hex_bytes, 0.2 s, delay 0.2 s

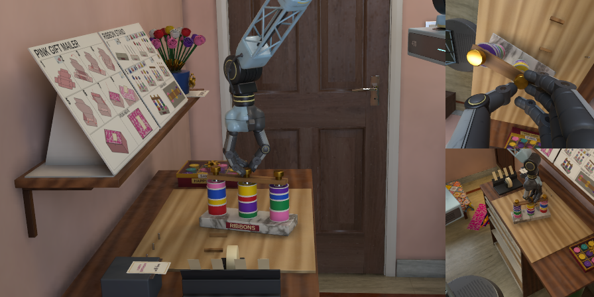R 46 490 1697, 0 100 0, -99 0 -11, 14, tips 0 -17 175, 30 16 178, 0 20 178, -30 0 174. Camera 680, -1 25 97, 100 4 0

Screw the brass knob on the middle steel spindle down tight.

7FF7ED8008027F99DAFF58008008008007F27F98007F47FC800800800
